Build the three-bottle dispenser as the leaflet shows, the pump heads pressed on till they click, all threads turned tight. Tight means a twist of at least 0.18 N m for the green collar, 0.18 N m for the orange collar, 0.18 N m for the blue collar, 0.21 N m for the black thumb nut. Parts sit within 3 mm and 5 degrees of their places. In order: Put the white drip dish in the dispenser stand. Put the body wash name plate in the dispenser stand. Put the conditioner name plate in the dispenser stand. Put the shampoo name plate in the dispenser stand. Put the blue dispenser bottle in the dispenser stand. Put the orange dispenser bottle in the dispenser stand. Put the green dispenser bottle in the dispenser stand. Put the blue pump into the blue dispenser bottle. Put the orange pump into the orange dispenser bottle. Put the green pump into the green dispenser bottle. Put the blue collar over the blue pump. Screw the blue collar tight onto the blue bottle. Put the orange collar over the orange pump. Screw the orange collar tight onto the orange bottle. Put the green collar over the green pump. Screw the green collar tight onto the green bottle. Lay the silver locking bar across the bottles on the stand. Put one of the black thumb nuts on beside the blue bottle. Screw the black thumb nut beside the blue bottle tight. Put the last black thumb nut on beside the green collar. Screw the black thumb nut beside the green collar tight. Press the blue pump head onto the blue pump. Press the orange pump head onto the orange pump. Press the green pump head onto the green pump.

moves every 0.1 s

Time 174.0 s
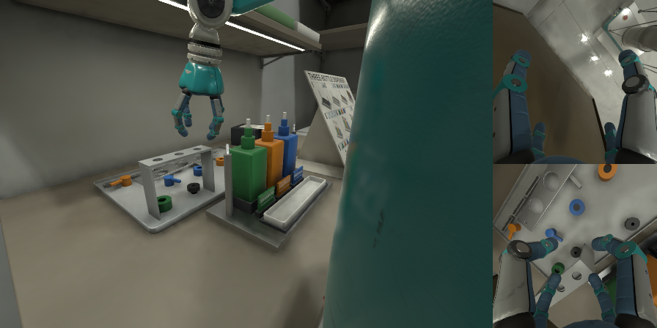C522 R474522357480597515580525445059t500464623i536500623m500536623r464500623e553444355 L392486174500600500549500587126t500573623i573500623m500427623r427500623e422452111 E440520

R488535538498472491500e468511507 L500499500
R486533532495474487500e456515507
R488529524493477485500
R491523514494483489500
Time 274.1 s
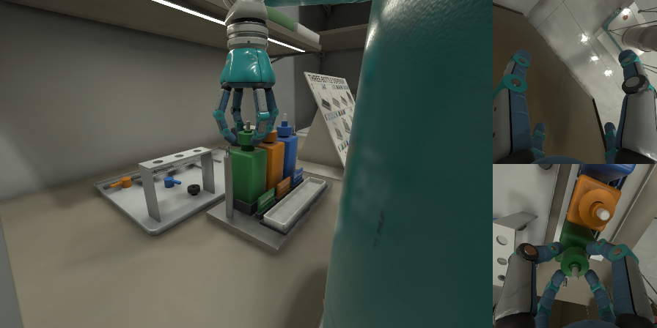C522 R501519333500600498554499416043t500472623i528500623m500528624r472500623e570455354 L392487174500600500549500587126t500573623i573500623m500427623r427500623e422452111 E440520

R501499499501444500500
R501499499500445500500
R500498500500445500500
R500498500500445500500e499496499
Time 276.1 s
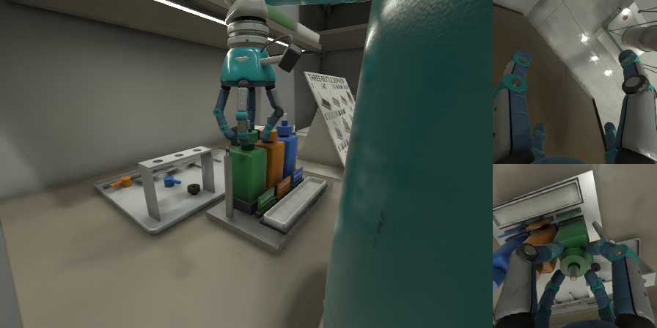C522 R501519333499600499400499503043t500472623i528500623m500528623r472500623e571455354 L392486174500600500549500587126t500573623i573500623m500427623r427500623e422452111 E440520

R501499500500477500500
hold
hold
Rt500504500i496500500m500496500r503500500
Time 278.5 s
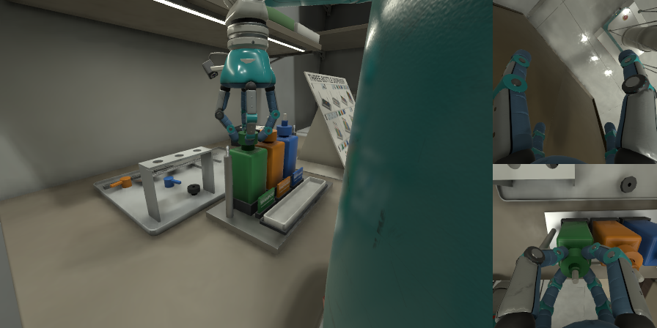C522 R501519333500600499600500503028t500480623i520500623m500521623r479500623e570456354 L392487174500600500549500587126t500573623i573500623m500427623r427500623e422452111 E440520

R500499499500556500500
R500498500500556501500
R501499500500556500500
R501499500500555500500
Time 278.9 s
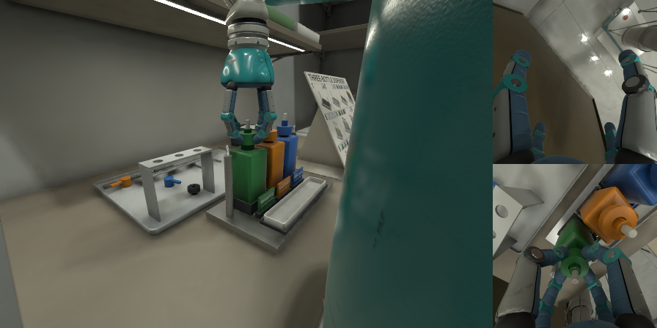C522 R501519333500600499570500428028t500480623i520500623m500521623r479500623e570454354 L392486174500600500549500587126t500573623i573500623m500427623r427500623e422452111 E440520

R500499499499556500500
R500499499500556500500
R500499500500555500500
R500499500500555500500
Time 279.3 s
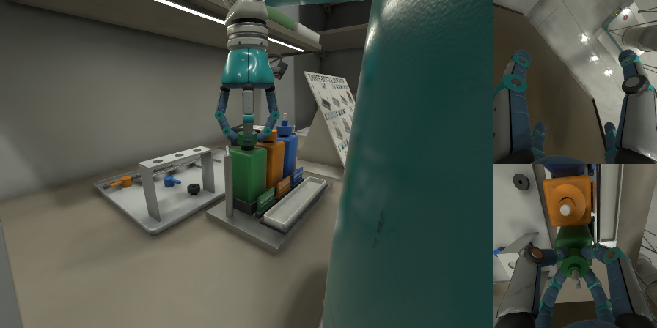C522 R501519333500600499495499400028t500480623i520500623m500521623r479500623e570455354 L392486174500600500549500587126t500573623i573500623m500427623r427500623e422452111 E440520

R500499500500556500500
R500499500500555500500
R501499500500552500500
R501499500500533500500
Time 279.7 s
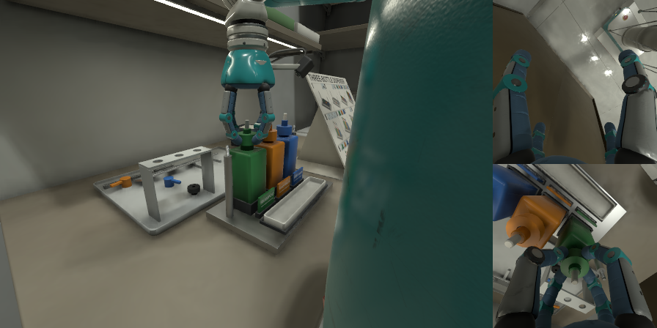C522 R501519333500600499424499435028t500480623i520500623m500521623r479500623e570455354 L392486174500600500549500587126t500573623i573500623m500427623r427500623e422452111 E440520

R501499500500512501500
hold
R500498500500500500500
hold
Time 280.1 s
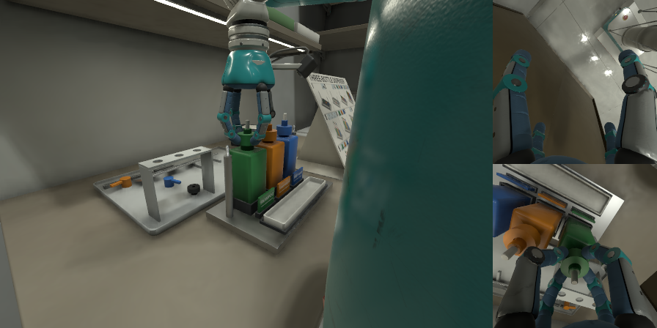C522 R501519333499600499418499443028t500480623i520500623m500521623r479500623e570455354 L392486174500600500549500587126t500573623i573500623m500427623r427500623e422452111 E440520

hold
hold
R501499499500499500500t500509496i487500494m500486494r513500495
R501499499500498500500t500503499i496500499m500496499r504500499
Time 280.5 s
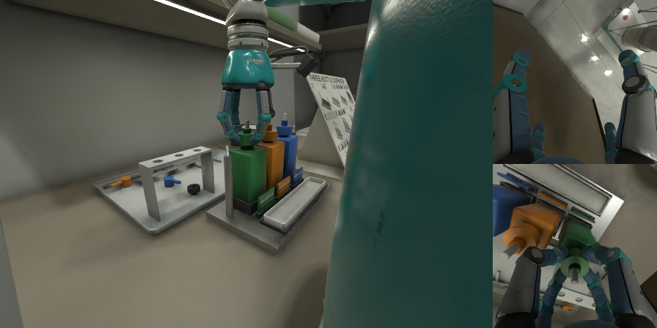C522 R501519333500600499418499442028t500479623i520500623m500521623r479500623e570455354 L392486174500600500549500587126t500573623i573500623m500427623r427500623e422452111 E440520

R500499500500494500500t500499500i501500500m500501500r499500500
R500498500500488500500t500498500i502500500m500502500r498500500
R501499500500471500500t500497500i503500500m500503500r497500500
R501499499500454500500t500496500i505500500m500504500r496500500
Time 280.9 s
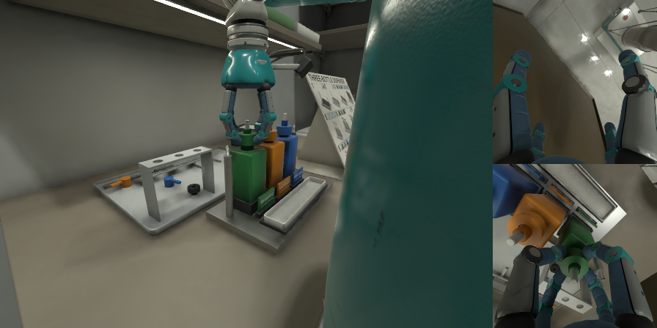C522 R501519333500600499440499420034t500476624i523500624m500524624r476500623e570455354 L392486174500600500549500587126t500573623i573500623m500427623r427500623e422452111 E440520

R501499499500447501500t500495500i505500500m500505500r495500500
R500498499500445501500r497500500
R500498500501445500500
R501499500501445500500
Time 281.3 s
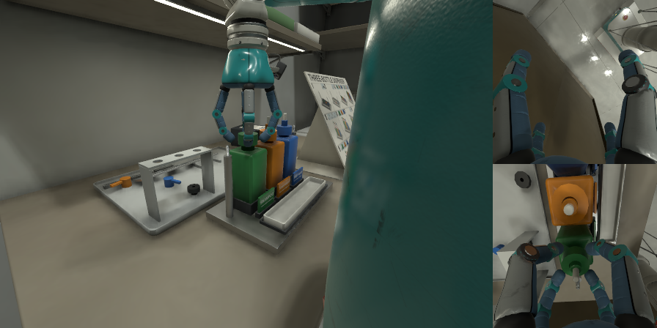C522 R501519333500600499518499402043t500472624i527500624m500528624r472500623e570455354 L392486174500600500549500587126t500573623i573500623m500427623r427500623e422452111 E440520

R501499500500445500500
R501499500500445500500
R501499500500445500500e499496499
R500499499500445500500
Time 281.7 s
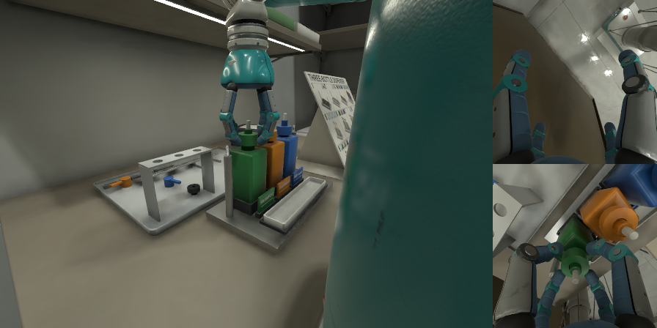C522 R501519333500600499584499446043t500472624i528500624m500528624r472500623e570455354 L392486174500600500549500587126t500573623i573500623m500427623r427500623e422452111 E440520

R500498499500445501500
R501499500500445501500
R501499500501445501500
R501499500501445500500
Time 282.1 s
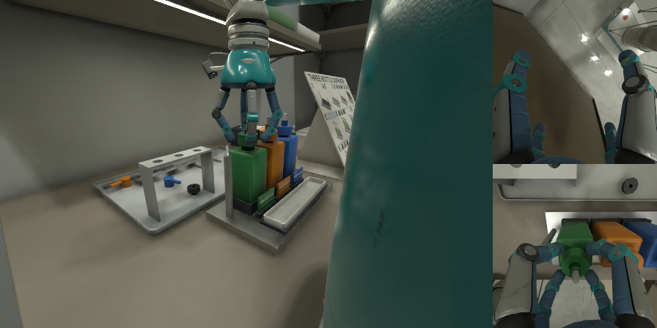C522 R501519333499600499597501525043t500472624i528500624m500528624r472500623e570454354 L392486174500600500549500587126t500573623i573500623m500427623r427500623e422452111 E440520

R500499500500445500500
R500499500500445500500
R501499500500445500500
R501498499500445500500
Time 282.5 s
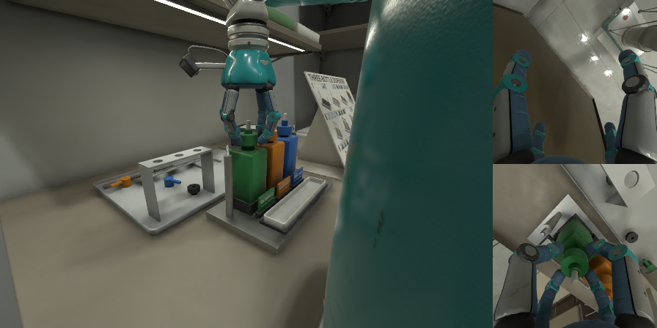C522 R501519333500600499547501588043t500472624i528500624m500528624r472500623e570455354 L392486174500600500549500587126t500573623i573500623m500427623r427500623e422452111 E440520

R501498500500445500500
R501499500500445500500
R500499500500445500500
R500499500500445500500
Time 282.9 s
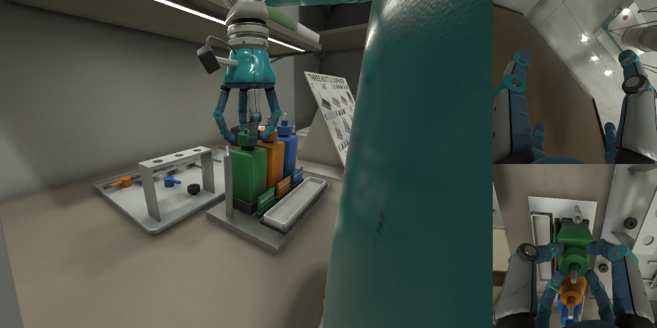C522 R501519333500600499468501595043t500472624i528500624m500528624r472500623e570455354 L392486174500600500549500587126t500573623i573500623m500427623r427500623e422452111 E440520

R501499500500445500500
R501499500500445501500
R500499500500445501500
R500499500501445500500
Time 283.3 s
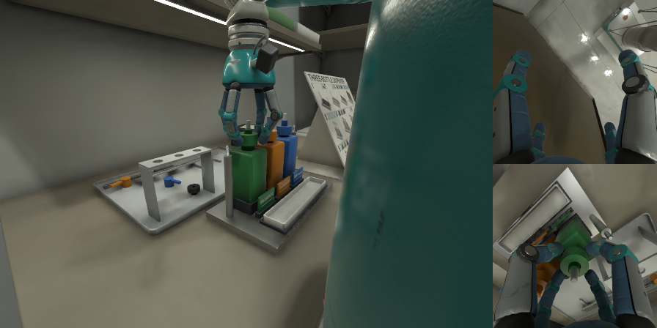C522 R501519333499600499408500540043t500472624i528500624m500528624r472500623e571456354 L392486174500600500549500587126t500573623i573500623m500427623r427500623e422452111 E440520

R500498500501445500500e499498500
R500498499500449500500
R501499499500467500500
R501499500500488500500
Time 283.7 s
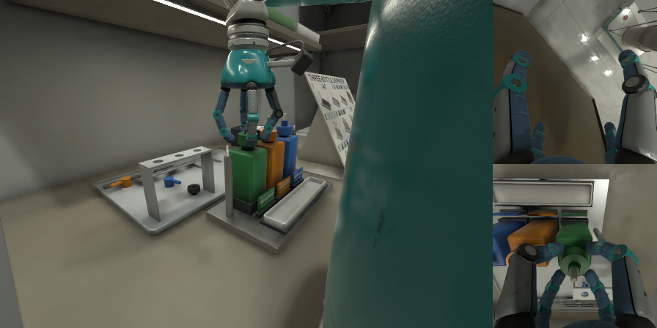C522 R501519333499600499402499482043t500472624i528500624m500528624r472500623e570455354 L392486174500600500549500587126t500573623i573500623m500427623r427500623e422452111 E440520

R500499500
hold
Rt500505500i495500500m500494500r505500500
R501499500500501500500t500506500i494500500
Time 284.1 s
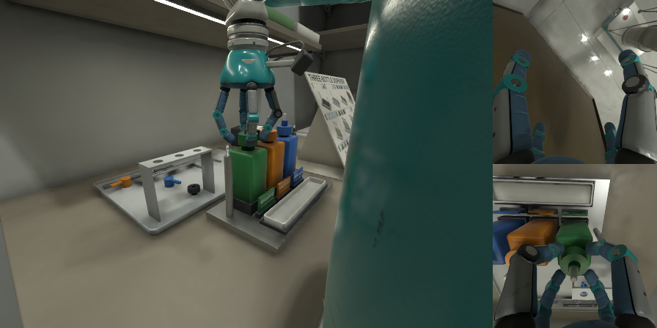C522 R501519333499600499402499482039t500474624i526500624m500526624r474500623e570455354 L392486174500600500549500587126t500573623i573500623m500427623r427500623e422452111 E440520

R501499500500503500500t500506500i494500500m500494500r506500500
R501499500500504500500t500506500i494500500m500493500r506500500
R501499499500508500500t500506500i494500500m500493500r506500500
R500499499500526500500t500503499i497500499m500497499r502500499
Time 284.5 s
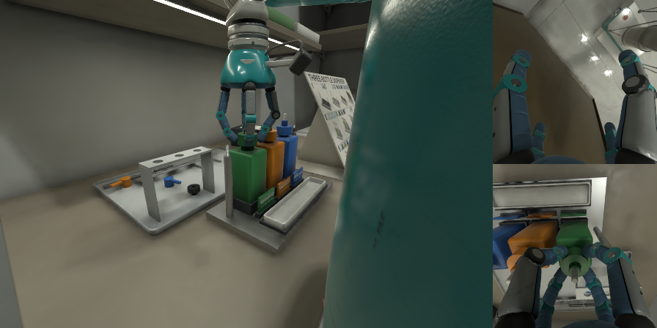C522 R501519333499600499400499494030t500479625i522500625m500522625r478500624e570455354 L392486174500600500549500587126t500573623i573500623m500427623r427500623e422452111 E440520

R500499500500545500500t500507496i490500495m500490495r509500496
R501499500500554500500t500512494i483500491m500483491r516500492
R501499500500555500500t500514493i480500490m500480490r519500491
R501499500500556500500
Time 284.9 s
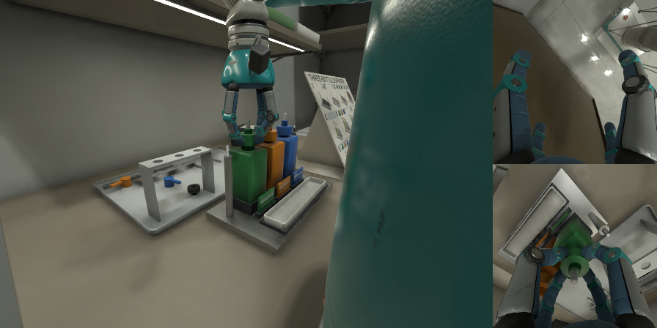C522 R501520333500600499425500566028t500479623i521500623m500521623r479500623e570455354 L392486174500600500549500587126t500573623i573500623m500427623r427500623e422452111 E440520

R500499500500556500500r518500491
R500499499500556500500
R501499499500555500500
R501499499500555500500
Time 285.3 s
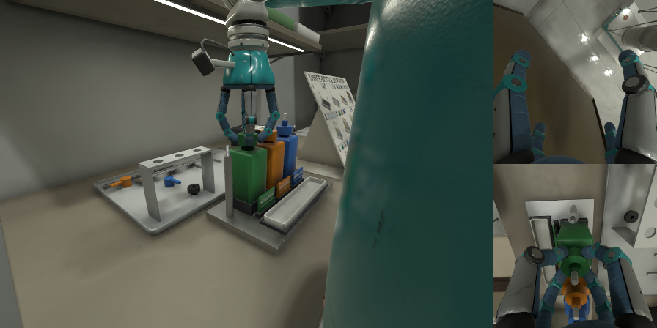C522 R501520333500600499498501600028t500480623i521500623m500521623r479500623e570456354 L392486174500600500549500587126t500573623i573500623m500427623r427500623e422452111 E440520

R501498500500555500500
R500499500500556500500e500497500
R500499499500556501500
R500498499500556501500
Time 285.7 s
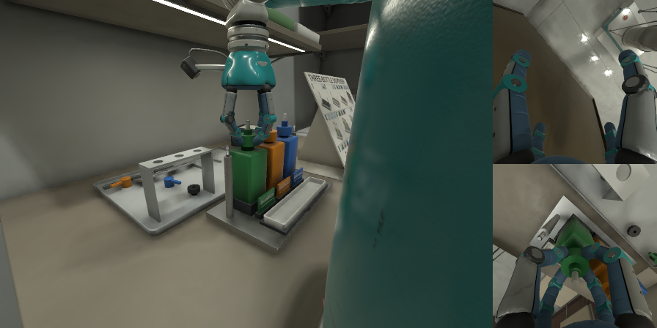C522 R501520333499600500572501569028t500480623i521500623m500521623r479500623e570455354 L392487174500600500549500587126t500573623i573500623m500427623r427500623e422452111 E440520

R501499499499556500500
R501499500499556500500
R500499500500556500500
R500499499500555500500
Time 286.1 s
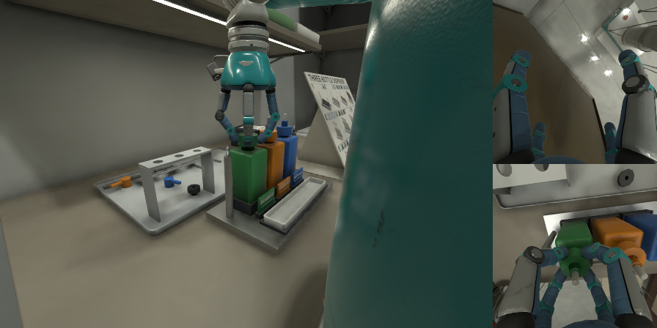C522 R501520333500600499600500493028t500480623i521500623m500521623r479500623e570455354 L392487174500600500549500587126t500573623i573500623m500427623r427500623e422452111 E440520

R500499499500556500500
R500499500500556500500
R500499500500556500500
R500498500500555500500
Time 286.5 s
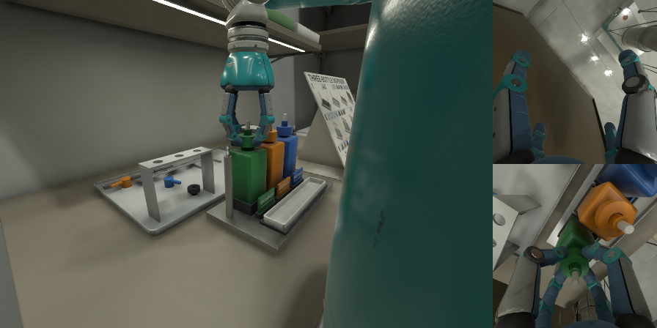C522 R501520333500600499562500422028t500480623i521500623m500521623r479500623e570456354 L392487174500600500549500587126t500573623i573500623m500427623r427500623e422452111 E440520

R500498500500555500500
R500499500499556500500
R500499500500556500500e500496499
R501499500500556500500
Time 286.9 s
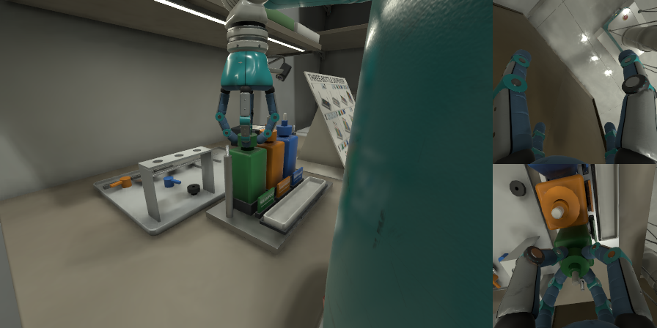C522 R501520333500600499485499401028t500480623i521500623m500521623r479500623e570455354 L392486174500600500549500587126t500573623i573500623m500427623r427500623e422452111 E440520

R500498499500556500500
R501499499500556500500
R501499500500552500500
R501499500500533500500
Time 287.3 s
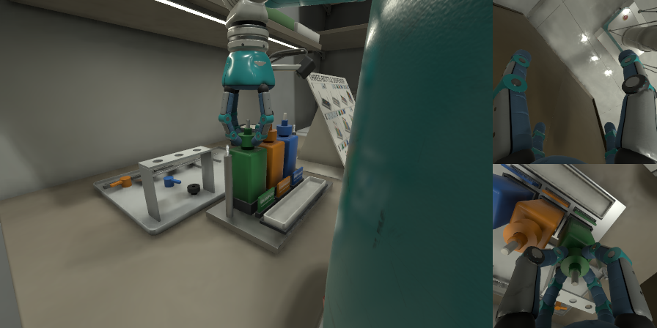C522 R501520333500600499420499439028t500480623i521500623m500521623r479500623e570454354 L392486174500600500549500587126t500573623i573500623m500427623r427500623e422452111 E440520

hold
hold
hold
R500499500500499500500t500507497i490500496m500490496r509500496
R500499500500497500500t500501500i499500500m500499500r501500500
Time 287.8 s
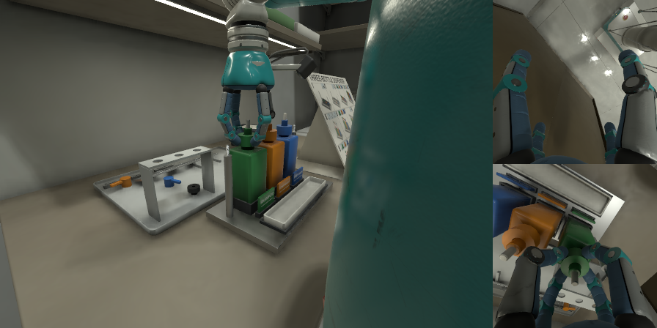C522 R501520333500600499418499443028t500479623i521500623m500521623r479500623e570455354 L392486174500600500549500587126t500573623i573500623m500427623r427500623e422452111 E440520

R500498500500494500500t500498500i501500500m500501500r499500500
R501498500500488501500t500497500i503500500m500503500r498500500
R501499499500470501500t500496499i503500499m500503499r497500499
R501499499500452500500t500495499i505500499m500506499r494500499
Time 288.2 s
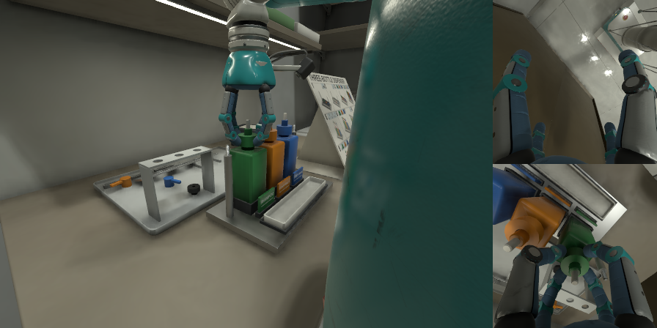C522 R501520333499600499434499425034t500476623i524500623m500523624r477500623e571454354 L392486174500600500549500587126t500573623i573500623m500427623r427500623e422452111 E440520

R500499499500444500500t500496500i504500500m500505500r495500500
R500499500500442500500m500503500
R500499500501441500500
R501499499501442500500
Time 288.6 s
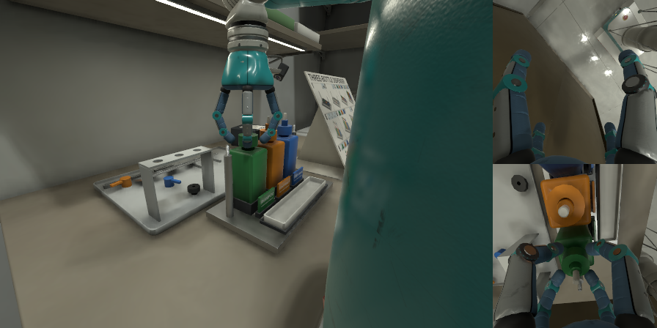C522 R501520333500600499513499401042t500472623i527500623m500528623r472500623e570455354 L392486174500600500549500587126t500573623i573500623m500427623r427500623e422452111 E440520

R501499499500442500500
R501498500500442500500
R501498500500442500500
R501499500500442500500
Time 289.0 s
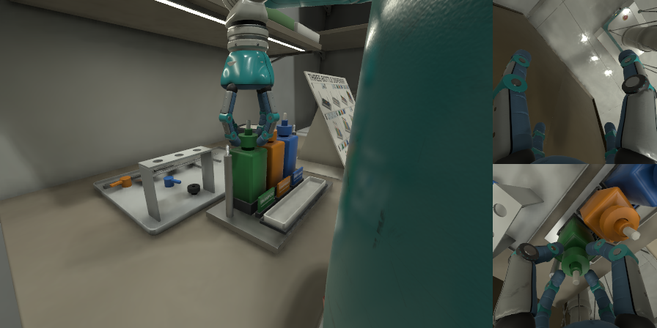C522 R501520333500600499584500446042t500472623i527500623m500528623r472500623e570455354 L392486174500600500549500587126t500573623i573500623m500427623r427500623e422452111 E440520

R500499500500442500500e500497500
R500499500500441501500
R500498499500442501500
R501499499500442500500
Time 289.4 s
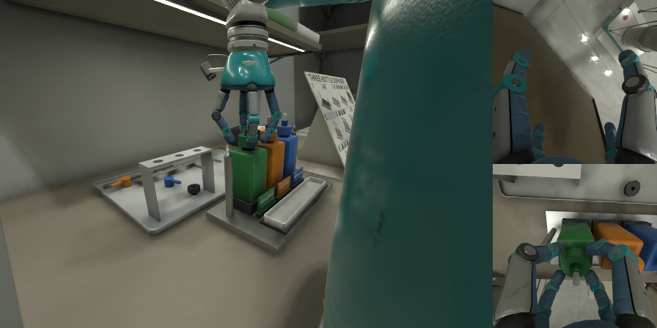C522 R501520333500600499596501530042t500472623i527500623m500528623r472500623e570455354 L392486174500600500549500587126t500573623i573500623m500427623r427500623e422452111 E440520

R501499500500441500500
R501499500500442500500
R501499500501442500500
R501499500500442501500
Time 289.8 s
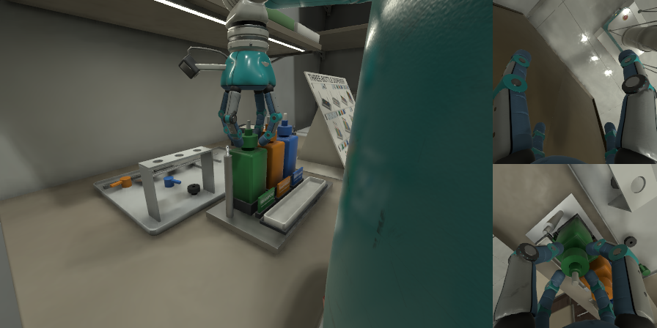C522 R501520333500600500539500592042t500472623i527500623m500528623r472500623e570455354 L392486174500600500549500587126t500573623i573500623m500427623r427500623e422452111 E440520

R500499500500442500500
R500499500500441500500
R500499500500441500500
R501498500500442500500
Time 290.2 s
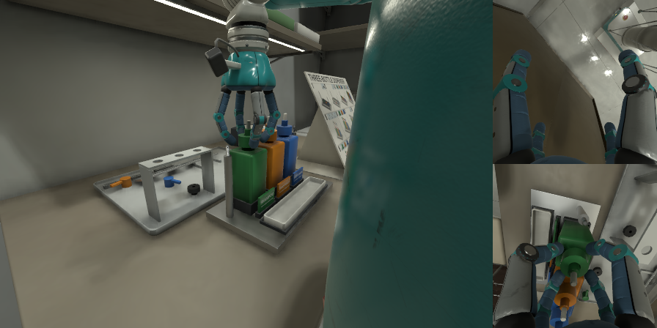C522 R501520333499600499454501589042t500472623i527500623m500528623r472500623e570456354 L392486174500600500549500587126t500573623i573500623m500427623r427500623e422452111 E440520

R501498500500442500500
R501499500500441500500
R500499500500442501500e500497499
R500499500500447501500
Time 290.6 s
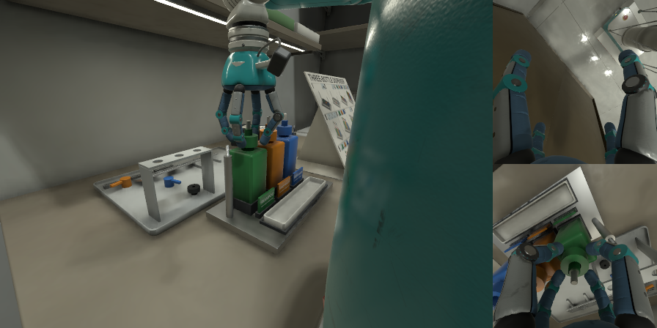C522 R501520333499600499403500523042t500472623i527500623m500528623r472500623e571456354 L392486174500600500549500587126t500573623i573500623m500427623r427500623e422452111 E440520

R500499499501466500500
R500499499501487500500
hold
hold
